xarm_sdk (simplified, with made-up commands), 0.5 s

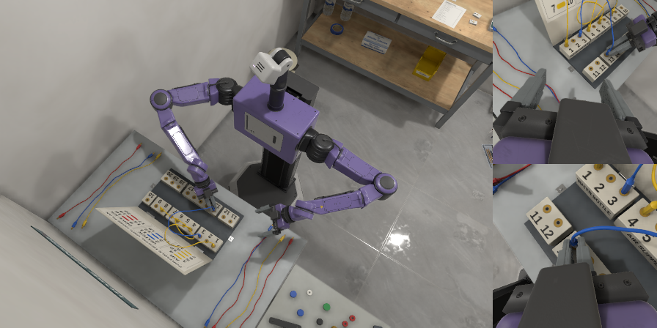R 473 -29 915, 30 58 -76, 89 -46 0, 12. L 444 215 1056, 53 -59 -61, -75 -66 -1, 94. Base. Camera 829 405 2477, -36 -25 -90, -59 81 1
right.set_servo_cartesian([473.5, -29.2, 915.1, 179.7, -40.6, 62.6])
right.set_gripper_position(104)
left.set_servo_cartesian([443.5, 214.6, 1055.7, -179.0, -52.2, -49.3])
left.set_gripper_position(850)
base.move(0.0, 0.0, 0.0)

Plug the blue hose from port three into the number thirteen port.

right.set_servo_cartesian([471.4, -29.5, 892.2, 180.4, -38.1, 62.2])
right.set_gripper_position(4)
left.set_servo_cartesian([444.5, 214.8, 1055.3, -179.1, -52.2, -49.3])
